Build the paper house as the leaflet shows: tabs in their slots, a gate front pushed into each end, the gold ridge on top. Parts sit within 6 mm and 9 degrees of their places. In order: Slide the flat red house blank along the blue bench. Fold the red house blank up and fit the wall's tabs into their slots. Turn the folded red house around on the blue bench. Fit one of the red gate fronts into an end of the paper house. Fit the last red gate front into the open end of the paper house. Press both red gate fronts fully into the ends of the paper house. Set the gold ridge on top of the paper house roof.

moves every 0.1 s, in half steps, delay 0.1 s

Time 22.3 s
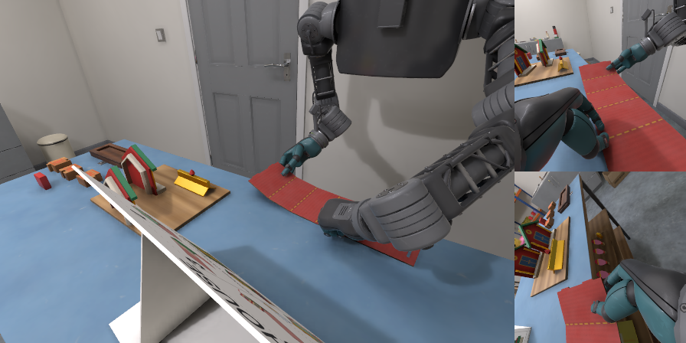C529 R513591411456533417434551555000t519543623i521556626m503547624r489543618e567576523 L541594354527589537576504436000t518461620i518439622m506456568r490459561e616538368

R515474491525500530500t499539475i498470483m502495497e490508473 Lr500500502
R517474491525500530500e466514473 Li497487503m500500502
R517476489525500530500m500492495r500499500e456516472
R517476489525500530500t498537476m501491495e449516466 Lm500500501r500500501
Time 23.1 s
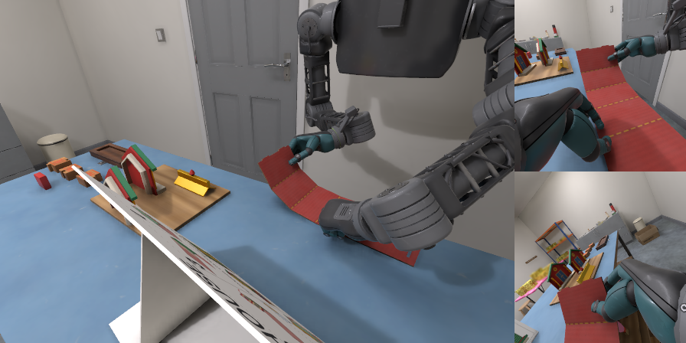C529 R518580407440538430423496564000t519543623i521557626m503548624r489543619e556580510 L541594353528589537576503436006t520467621i518436623m506456572r490459564e616538368

R523482484525500530500 Lt495514503r500501501
R525482484525500530500t497537476r500499500
R525484484527500530500
R525484484527500530500
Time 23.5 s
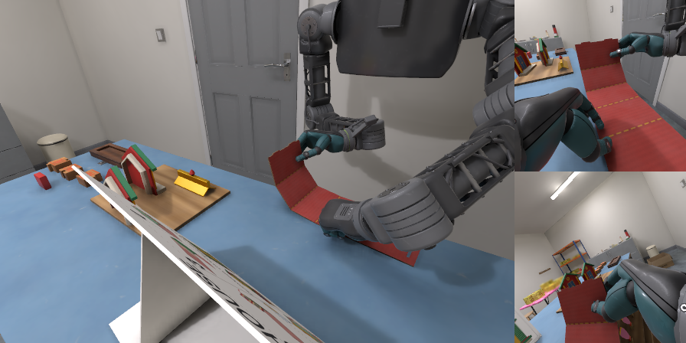C529 R523576403431536437427468561000t518543623i521557626m502548624r488543619e555580504 L541594353528589537577503436008t520469622i518436623m506456572r490460565e616538368

R525484482525500530500t496537477r501499499
R527484482525500530500
R527484482525500530500
R529484482527498530500t495537476
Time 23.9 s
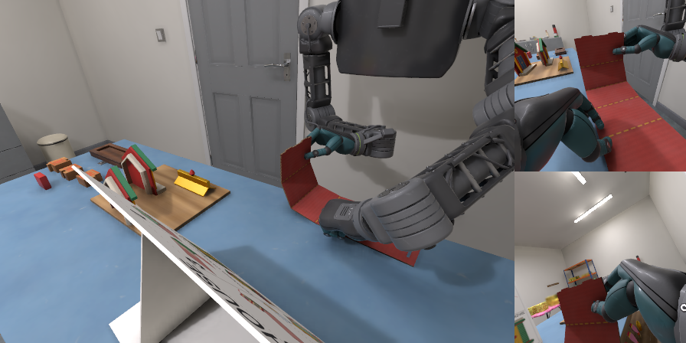C529 R527572399424531443437443553000t518543623i521557626m502548624r489543619e554580499 L541594353528589537577503436008t520469622i518436623m506456572r490460565e616538368

R529484482526498528500m503493496r500497498e480500476
R529486482525500530500e480500474
R528488480525500530500e482500473
R532490479525500530500t494537476r501499500e480498474
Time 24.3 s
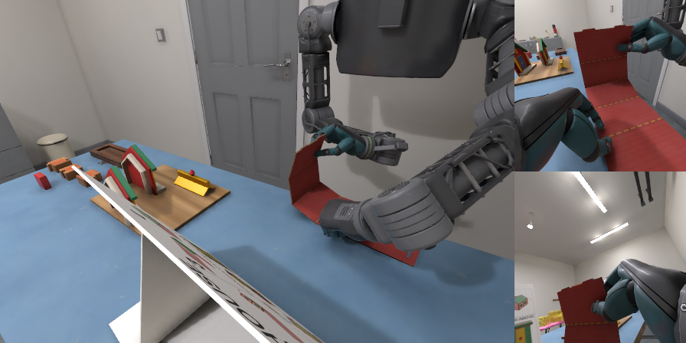C529 R533568395418524448452422541000t518543623i521556626m505549625r488542618e551580493 L541594353528589537576503436008t520469622i518436623m506456572r490460565e616538368

R532490479525500530500
R532492477527500530500e482496475
R534494477527500530500e482496475
R534496477525500530500e484496479
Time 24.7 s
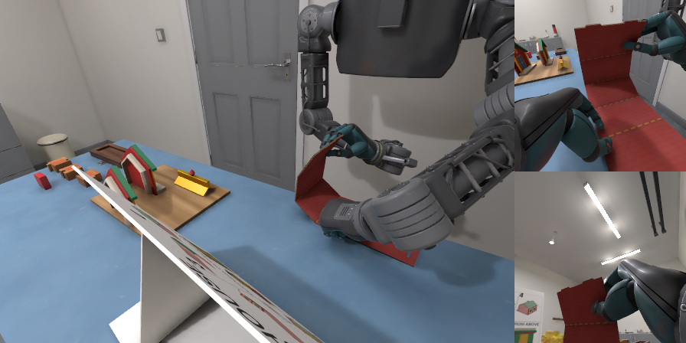C529 R539566389414515452471408525000t518543623i521556626m505549625r489542619e547580488 L541594353528589537577503436009t520469622i518435623m506456572r490460565e616538368

R534500477525500530500e484496477
R527502484520500522500i498468481m499493496r500498499e485496483
R514502495511500511500
hold
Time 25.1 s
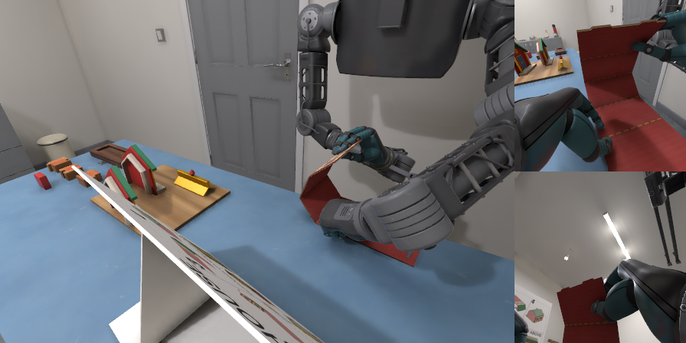C529 R544565385412506454488401510000t518543623i521556626m504549625r489542619e545579484 L541594353528589537576503436009t520470622i518435623m506456572r490460565e616538368

hold
R504500504502498502500
R508506499511500511500
R512512497518500523500r501498498
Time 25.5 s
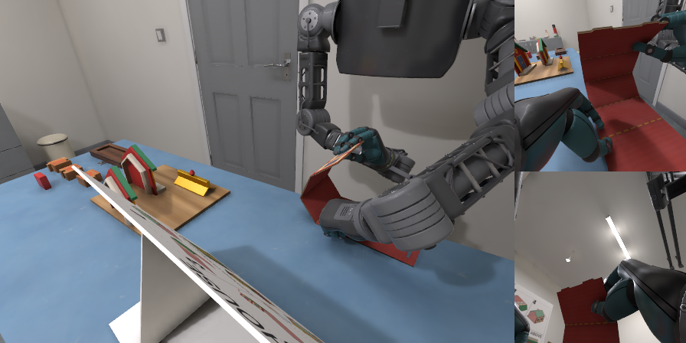C529 R545565385412505453489401509000t518543623i521556626m503548624r488542619e545579484 L541594353528589537576503436009t520470622i518435623m506456572r490460565e616538368

R514514495522500526500
R512514497522500526500
R514514497522500526500
R514516495524500528500m502494497r501496497
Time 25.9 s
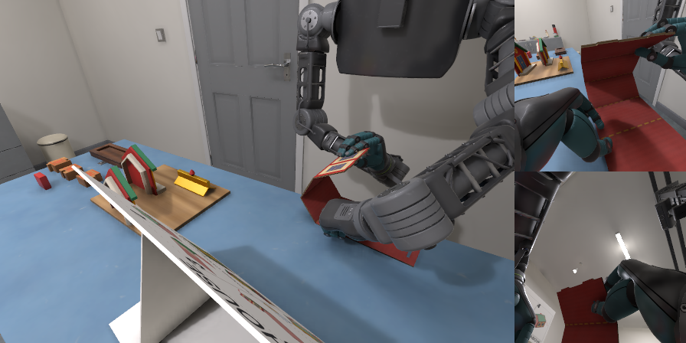C529 R547567383412496454508401494000t518543623i521556626m503548624r489542619e541579485 L541594353528589537576503436009t520470622i518435623m506456572r490460565e616538368

R514516495524500528500
R514514497522500526500
R512514497522500526500
R514514497524500526500 L510528505500496496500
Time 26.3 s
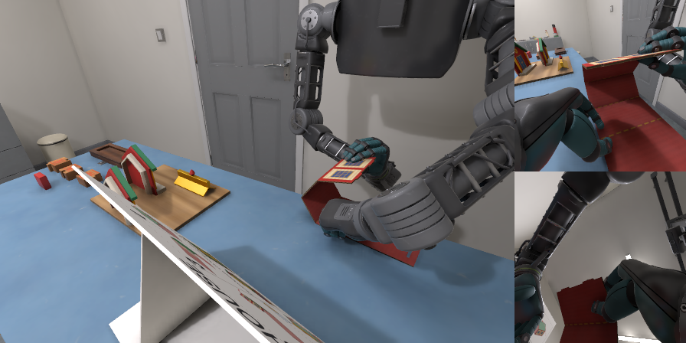C529 R549570381413486452527406478000t518543623i521556626m505549625r489542618e537579486 L541594353528589537576502436009t520470622i518435623m506456572r490460565e616538368

R514514497524500526500 L510526503506488498500
R512512497520500524500 L512526499512478499500
R508508499513500517500 L512524499514474499500
L512522499514472499500
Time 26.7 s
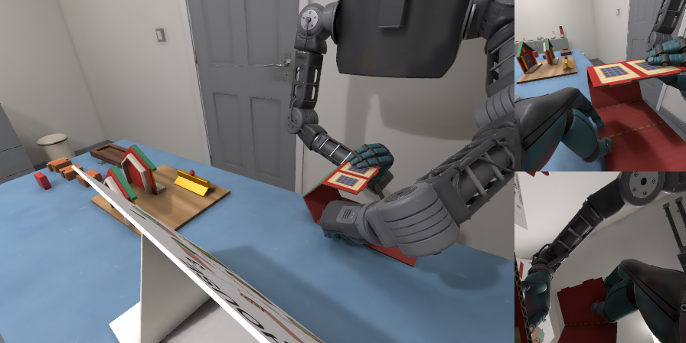C529 R551572379416478449543417465000t518543623i521556626m505549625r489542618e534579488 L541594352524586545582506444011t520470622i517432625m506456572r490460565e618540368

R504502504 L512522499516472499500
R506500501502500502500 L512520499516472499500
R514498495511500511500 L512518501516472501500
R523494488520500522500 L512516501516474501500t493515503i499498500m500500502r500500501
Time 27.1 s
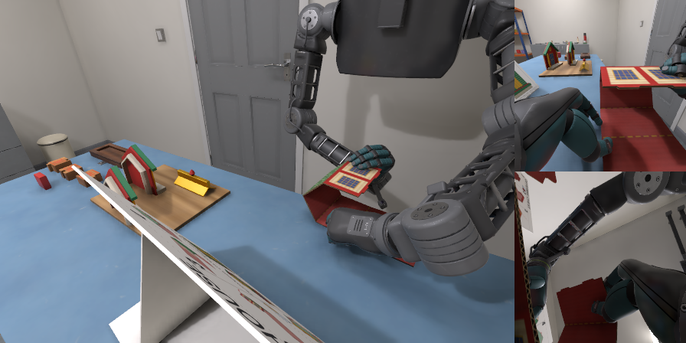C529 R552571379417477449545419463000t518543623i521556626m505549625r489542618e533579488 L541594351515581557592511461014t520470622i516426626m506456573r490460565e624544368

R529492482522500528500m500495497 L512516503510484499500t492517503
R530494479522500528500 L510516505504492500500t491520503
R530498479524500528500 Lt490521502
R530502479524500528500 Lt489522502
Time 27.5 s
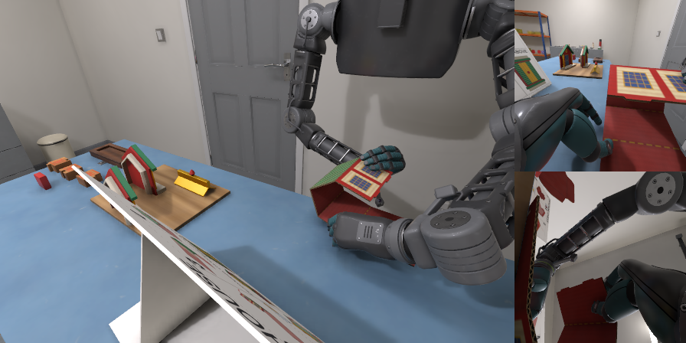C529 R558570374422470445559436451000t518543623i521556626m504549625r489542618e532578488 L541594351508577563595514472018t520473623i515424626m506456574r490460566e626546368

R530504479524500528500 Lt488523501
R528506478524500528500 L510520505t487523500
R528510480524500528500 Lt486523500
R528512480524500528500 Lt485524499
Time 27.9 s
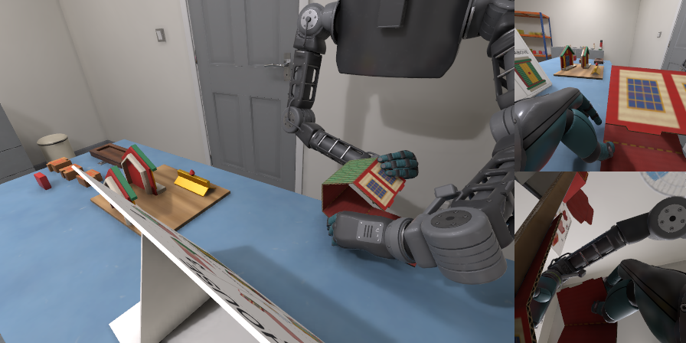C529 R564570369429465439570459441000t518543623i521556626m504549625r489542618e533578488 L541593351508577563595514472022t520477624i515424626m506456574r490460566e626546368

R526514480525498530500 Lt484524499
R526516480524498528500 Lt483525499
R527520482522500528500e521504508 Lt482525498
R527520482522500528500 Lt481526498
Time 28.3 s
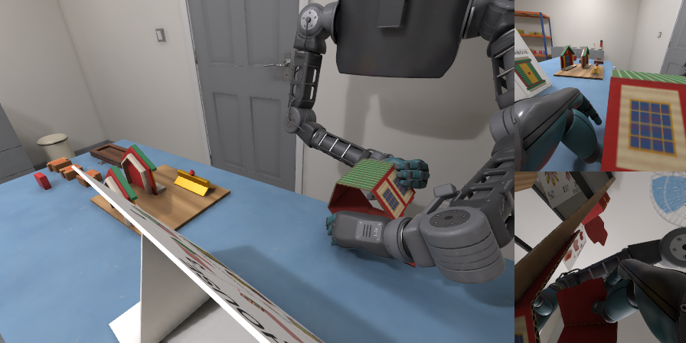C529 R569573365437462432576485437000t518543623i521556626m504549625r489542618e535579489 L541593351508577563595514472025t519480624i515424626m506456574r490460566e626546368

R525524484524500528500
R523524486524500528500 Lt480522497
R521526486524500528500 Lt479522496
R521528486524500528500
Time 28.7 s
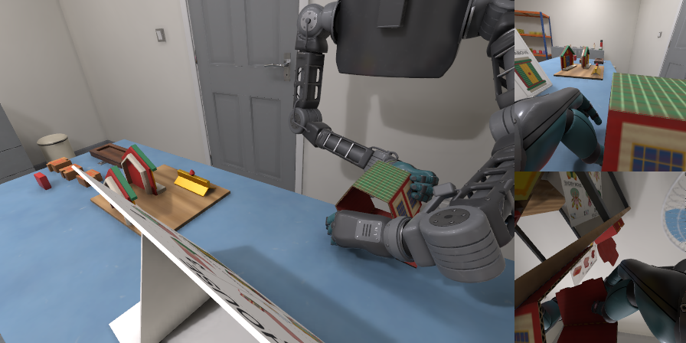C529 R574578361445462426576512437000t518543623i521556626m504549625r489542618e542580491 L540593351508577563595513472028t519483625i515424626m506456574r490460566e626545368

R519528488524500528500 Lt478521496
R517526491524500528500e564502519 Lt478520496
R515518491522500526500e568498516 Lt477519496
R515512493520500524500m500495498e567494512 Lt477518496
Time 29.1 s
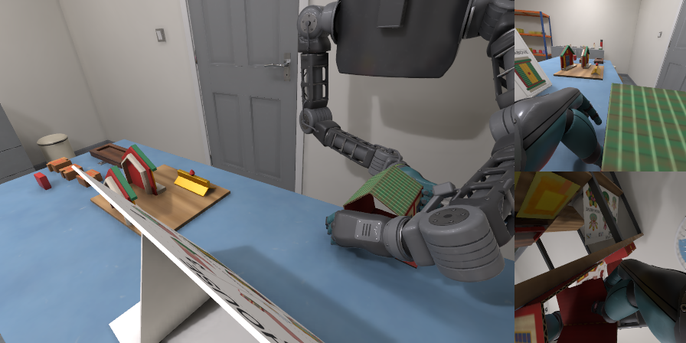C529 R577584358452465420571538441000t518543623i521556626m504549625r489542618e555580495 L541593351508577563595513472029t518484624i515424626m506456574r490460566e626546368

R512508495514500519500 Lt477516496
R508504499507500509500 Lt477515495
hold
Lt476513496
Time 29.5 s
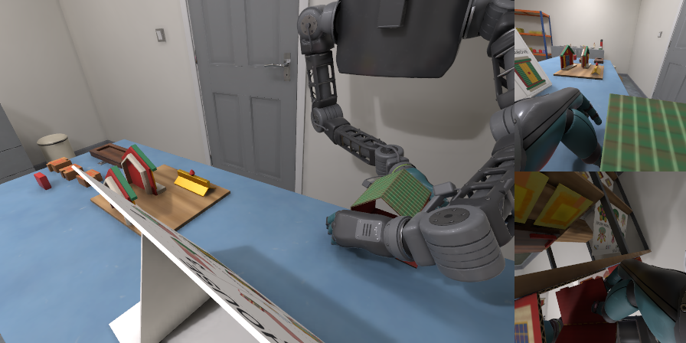C529 R579585357455467417567550445000t518543623i521556626m504549625r489543618e561579496 L541593351508577563595513472028t518483623i515424626m506456574r490460566e626546368

Lt476512496
Lt477510496
Lt478509497
Lt480508497
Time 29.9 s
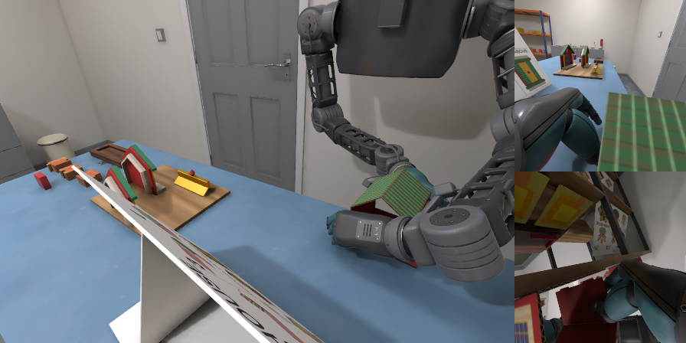C529 R579585357455467417567550445000t518543623i521556626m504549625r489543618e561579496 L541593352509577564595512472028t518483622i515424626m506456574r490460566e627546368

Lt482508498
hold
Lt485509499
R506500501 Lt484509499
R510500497502498504500 Lt487509500
